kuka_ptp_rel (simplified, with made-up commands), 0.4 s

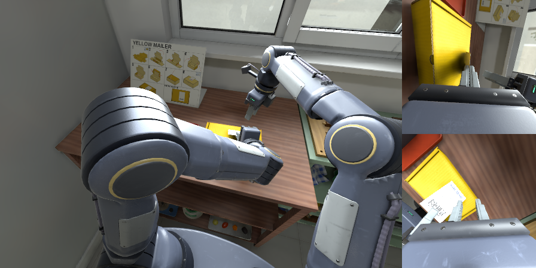R joints -27 48 -1 52 -13 83 -37, 577 -2 165, 6 13 -99, 90 -43 0, 30. L joints -69 35 -25 113 101 -54 24, 474 22 142, 81 30 -50, 51 5 86, 0. Torso joints 386. Base. Head 18 48. Camera 47 25 598, 63 21 -74, 32 -95 0

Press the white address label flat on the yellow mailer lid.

R: PTP_REL {A1 -3.06, A2 1.35, A3 -1.79, A4 11.23, A5 0.86, A6 -11.93, A7 4.13}
L: PTP_REL {A1 2.07, A2 2.06, A3 1.34, A4 0.87, A5 2.07, A6 2.58, A7 0.14}
L: GRIP(0.0)
